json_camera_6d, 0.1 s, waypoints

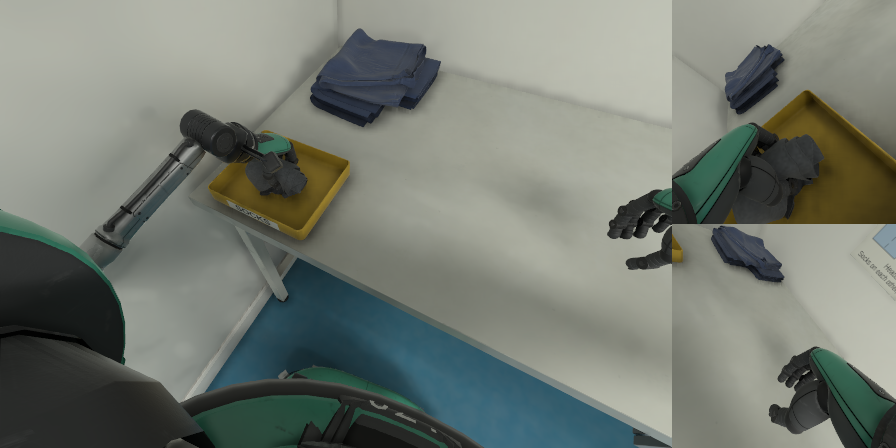R 413 31 428, 3 55 84, 8 -84 54, 33, tips 15 23 124, 21 70 126, 4 71 125, -13 71 122, -28 73 109. L -115 -98 658, 4 54 84, -54 72 -44, 21, tips 15 -28 124, 21 -64 125, 4 -65 125, -13 -59 122, -28 -61 109. Base. Head 20 52. Camera 1307, -3 -54 -84
{"right": {"position": [0.413, 0.031, 0.428], "rotation": [-0.996, -0.051, 0.072, 0.082, -0.837, 0.541], "gripper": 0.033, "thumb": [0.015, 0.023, 0.124], "index": [0.021, 0.070, 0.126], "middle": [0.004, 0.071, 0.125], "ring": [-0.013, 0.071, 0.122], "little": [-0.028, 0.073, 0.109]}, "left": {"position": [-0.115, -0.098, 0.658], "rotation": [0.843, 0.433, -0.319, -0.536, 0.719, -0.442], "gripper": 0.021, "thumb": [0.015, -0.028, 0.124], "index": [0.021, -0.064, 0.125], "middle": [0.004, -0.065, 0.125], "ring": [-0.013, -0.059, 0.122], "little": [-0.028, -0.061, 0.109]}, "base": [0.000, 0.000, 0.000], "head": [0.350, 0.901]}

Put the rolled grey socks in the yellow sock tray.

{"right": {"position": [0.413, 0.031, 0.428], "rotation": [-0.997, -0.040, 0.065, 0.069, -0.837, 0.542], "gripper": 0.033, "thumb": [0.015, 0.023, 0.124], "index": [0.021, 0.071, 0.125], "middle": [0.004, 0.071, 0.125], "ring": [-0.013, 0.070, 0.122], "little": [-0.028, 0.073, 0.109]}, "left": {"position": [-0.111, -0.100, 0.666], "rotation": [0.844, 0.433, -0.318, -0.535, 0.721, -0.440], "gripper": 0.021, "thumb": [0.015, -0.029, 0.125], "index": [0.021, -0.063, 0.125], "middle": [0.004, -0.065, 0.125], "ring": [-0.013, -0.058, 0.122], "little": [-0.028, -0.062, 0.109]}, "base": [0.000, 0.001, 0.000], "head": [0.343, 0.901]}
